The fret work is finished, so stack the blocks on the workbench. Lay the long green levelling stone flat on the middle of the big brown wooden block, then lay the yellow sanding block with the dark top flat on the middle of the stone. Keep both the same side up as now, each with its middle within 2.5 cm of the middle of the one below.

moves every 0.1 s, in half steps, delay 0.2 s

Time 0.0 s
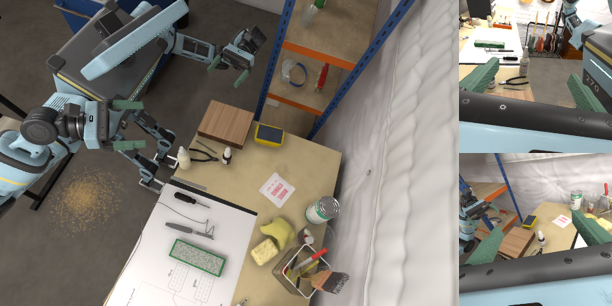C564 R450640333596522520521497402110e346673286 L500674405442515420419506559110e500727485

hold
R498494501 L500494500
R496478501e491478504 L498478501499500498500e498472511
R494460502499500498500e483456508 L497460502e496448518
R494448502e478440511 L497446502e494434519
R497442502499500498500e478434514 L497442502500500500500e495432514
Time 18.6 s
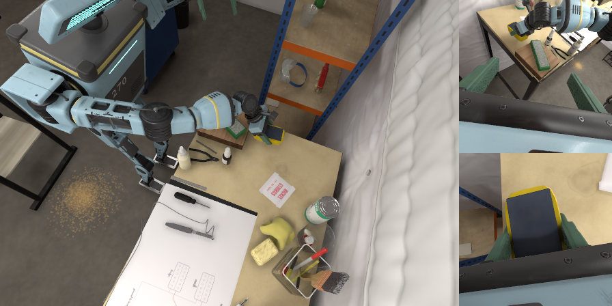C564 R554718373559579482470500404066e452668352 L498654460527549417406497467110e459684551

R426442525500536500497e491442492
R413464528500538500500
R403492531501538502497
R401498535501536502500
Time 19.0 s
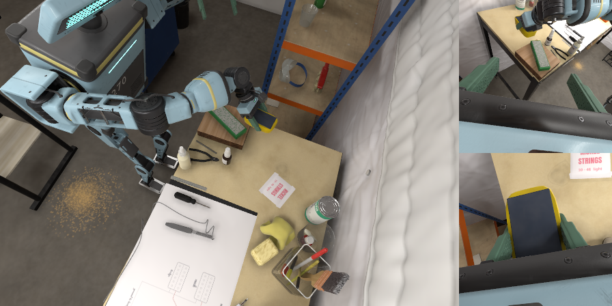C564 R540702377553578468448500415065e450654349 L498654460527549417406497467110e459684551

R404506535501534502500
R411510532500528500497
R429516526498516501500
R450522520500508503497
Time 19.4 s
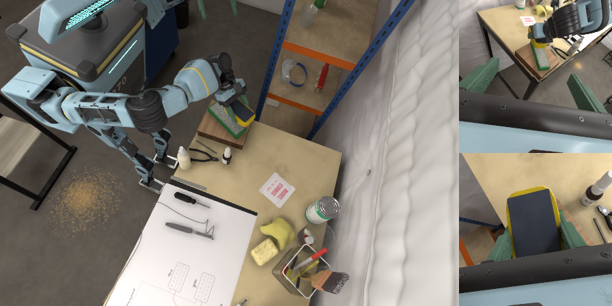C564 R519702384543579456428501431064e449649348 L498654460527549417406496467110e459684551

R473518510
hold
hold
hold
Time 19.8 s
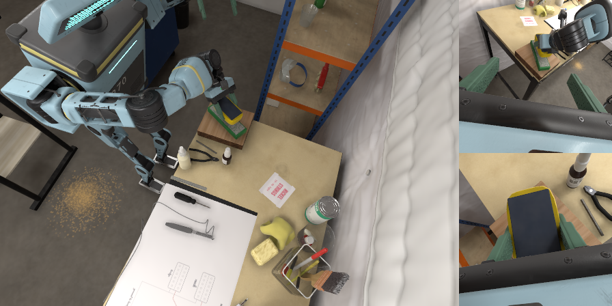C564 R510705388540579453424500435063e449649348 L498654460527549417406497467110e459684551

R498516501
R498530501500500500497
R500532500
R501526502
R500520500
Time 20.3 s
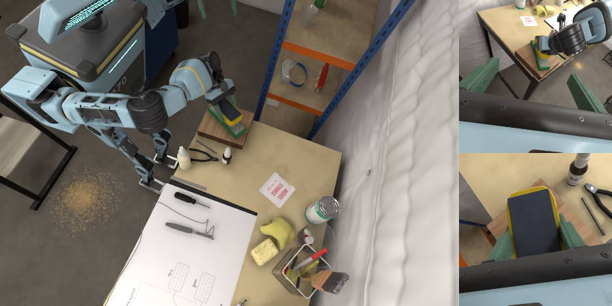C564 R510709388540579453424500435063e449651348 L498654460527549417406497467110e459684551

R500516500
R500510500
hold
hold
